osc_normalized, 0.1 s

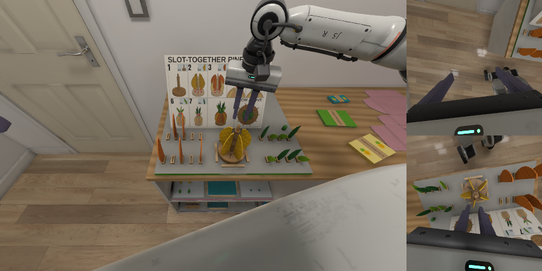R 434 -250 192, 0 0 -100, 57 82 0, 25. L 435 357 330, 0 0 -100, 0 -100 0, 128. Base. Head -18 52. Camera 141 -23 531, 58 -19 -79, -31 -95 0

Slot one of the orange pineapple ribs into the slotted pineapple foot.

[-0.023, 0.086, 0.031, 0.001, -0.001, 0.053, 0.61, 0.000, 0.000, 0.000, 0.000, 0.000, 0.000, -1.00, 0.000, 0.000, 0.000, 0.000, 0.000]
